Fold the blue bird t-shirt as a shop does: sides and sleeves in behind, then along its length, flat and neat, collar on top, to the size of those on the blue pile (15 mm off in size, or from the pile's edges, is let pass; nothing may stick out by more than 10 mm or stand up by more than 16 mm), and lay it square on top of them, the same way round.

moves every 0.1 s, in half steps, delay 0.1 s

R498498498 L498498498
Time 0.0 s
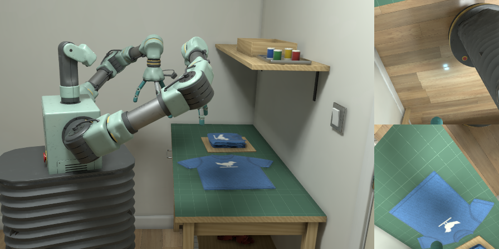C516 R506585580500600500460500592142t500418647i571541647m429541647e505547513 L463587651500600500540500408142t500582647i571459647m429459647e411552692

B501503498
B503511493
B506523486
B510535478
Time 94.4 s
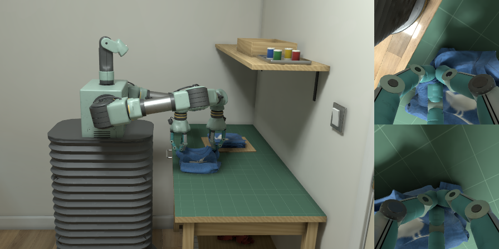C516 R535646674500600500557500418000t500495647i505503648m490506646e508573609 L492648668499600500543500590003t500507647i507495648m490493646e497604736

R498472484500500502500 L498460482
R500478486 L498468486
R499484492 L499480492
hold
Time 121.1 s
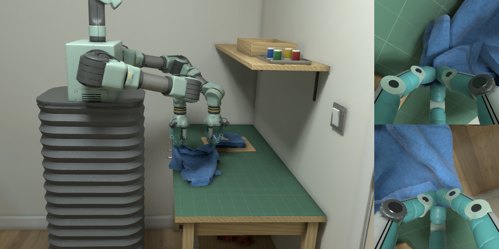C516 R491637668500600501438500578000t500495647i506502648m492506646e501560600 L531637676501600500462500407002t500507647i505494647m489495646e484553723

R486404496 L487404494
R488404496 L489402494
R490404497 L492402497500502500500
R494402497 L494402497
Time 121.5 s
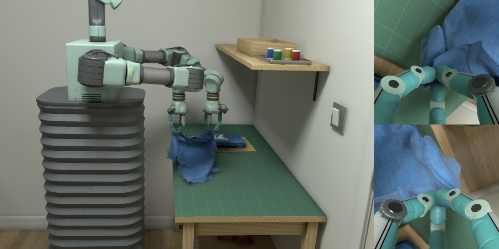C516 R489623668499600500438499579000t500495647i506502648m492506646e503550599 L529623676501600500462500407002t500507647i505494647m489495646e482543726

R496402497 L494402497
R496402497 L494402497
R494402497 L494402497
R494402497 L494402497
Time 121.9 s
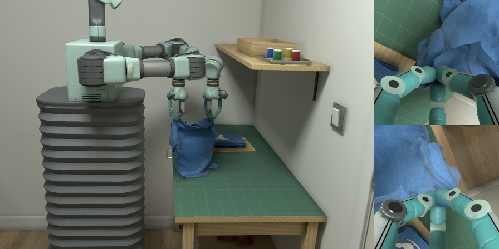C516 R488604668499600500438499579000t500495647i506502648m493506646e503538599 L528604676501600500462500408002t500507647i505494647m489495646e480533727

R496402497 L496402497
R497402495 L496400497
R496402497 L496400497
R496400497 L496400497
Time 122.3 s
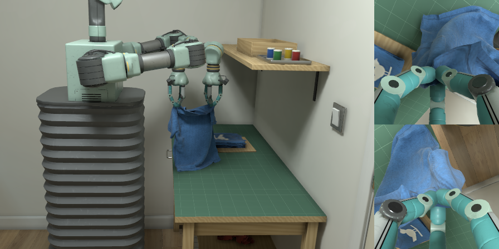C516 R488588668499600500438499579000t500495647i506502648m493506646e502527598 L528588676501600500462500408002t500507647i505494647m489495646e479523726

R496402497 L496402497
R496402497 L496402497
R496410497 L496410497
R496418497 L496418497
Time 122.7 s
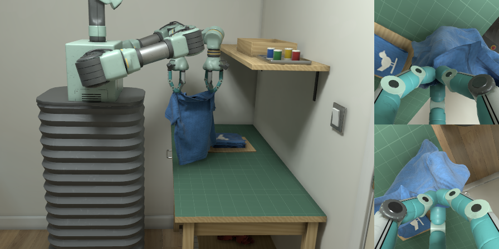C516 R488573668499600500438499579000t500495647i506502648m492506646e499515598 L528573676501600500462500408002t500507647i505494647m489495646e476514725

R496436497 L496436497
R496450497 L499450496500500502500
R496468497 L499468496
hold
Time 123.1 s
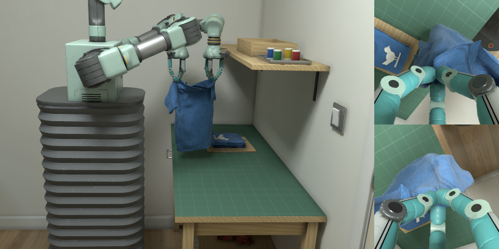C516 R488563668499600500438499579000t500495647i506502648m492506646e496509598 L528563676500600500462500408002t500507647i505494647m489495646e475508723

hold
hold
hold
R499498496
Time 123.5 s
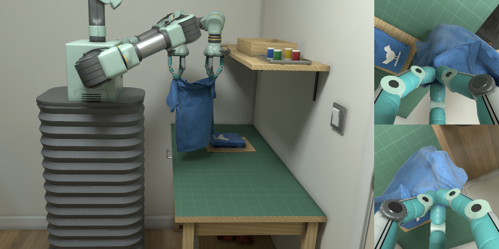C516 R488562668499600500438499579000t500495647i506502648m492506646e496509598 L528562676500600499462499408002t500507647i505494647m489495646e475508723

hold
R499498494 L499496494
hold
L499498494
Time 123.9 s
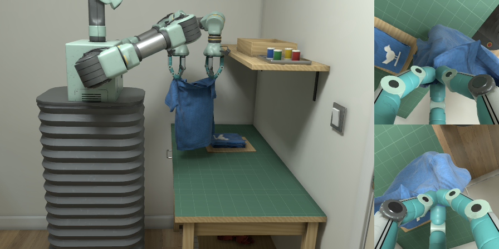C516 R488562667499600500438499579000t500495647i506502648m492506646e497509598 L528562676500600500462500408002t500507647i505494647m489495646e476508722

L497498495
hold
hold
hold
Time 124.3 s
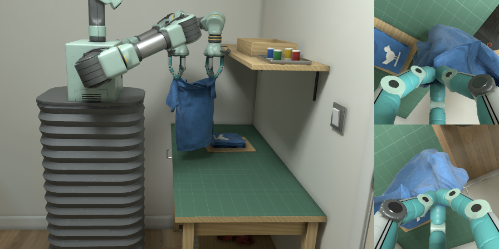C516 R488562667499600500438499579000t500495647i506502648m492506646e497509597 L528562675500600500462499408002t500507647i505494647m489495646e476508722

hold
hold
hold
hold
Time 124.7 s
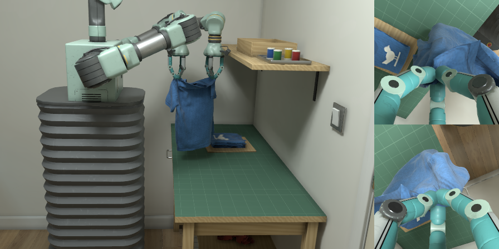C516 R488562667499600500438499579000t500495647i506502648m492506646e497509597 L528562675500600500462499408002t500507647i505494647m489495646e476508722

hold
hold
hold
hold
